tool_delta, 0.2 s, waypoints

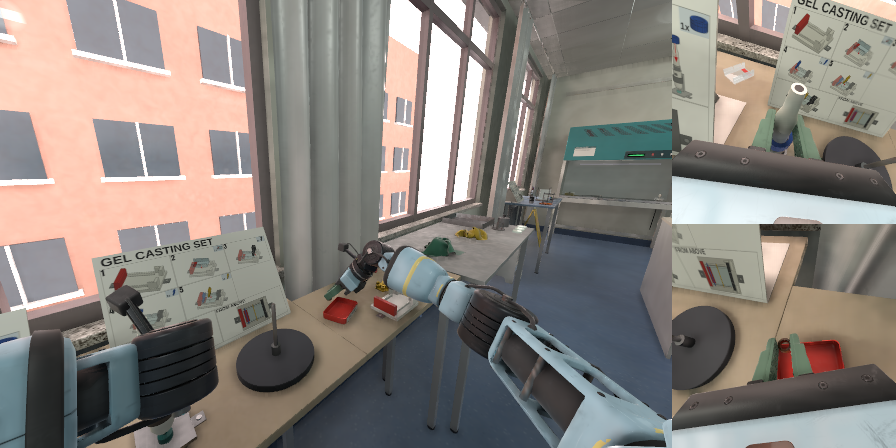R -17 388 679, -66 71 24, 34 0 94, 18. L -299 288 323, -67 46 58, 66 0 75, 24. Base. Camera 1331, 0 24 97, 100 0 0

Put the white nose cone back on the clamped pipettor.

R500500500500500500482 L496500502500500500476 B500500500
